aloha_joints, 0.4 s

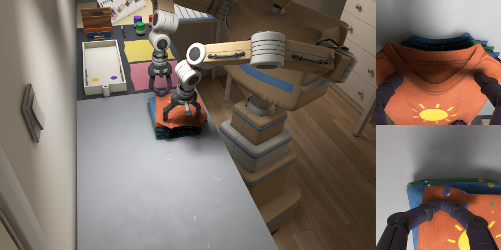R joints 118 21 -116 100 -69 20 10, 409 -196 846, 0 0 -100, -92 38 0, 0, tips 0 -3 144, 0 6 145. L joints 115 -9 -122 71 -43 38 -18, 418 -33 844, -10 -27 -96, 94 -34 0, 104, tips 0 60 146, 0 -60 147. Torso joints 388. Base. Camera 946 727 1584, -45 -61 -65, -82 57 4
[2.011, -0.150, -2.130, 1.247, -0.759, 0.657, -0.306, 0.82, 0.000, 0.060, 0.146, 0.000, -0.060, 0.147, 2.062, 0.366, -2.031, 1.751, -1.207, 0.341, 0.174, 0.00, 0.000, -0.003, 0.144, 0.000, 0.006, 0.145, 0.388, 0.000, 0.000, 0.000]

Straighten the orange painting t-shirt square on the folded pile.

[2.007, -0.163, -2.133, 1.227, -0.758, 0.665, -0.308, 0.82, 0.000, 0.061, 0.146, 0.000, -0.059, 0.147, 2.059, 0.368, -2.045, 1.717, -1.204, 0.349, 0.130, 0.00, 0.000, 0.022, 0.127, 0.000, -0.032, 0.116, 0.388, 0.000, 0.000, 0.000]
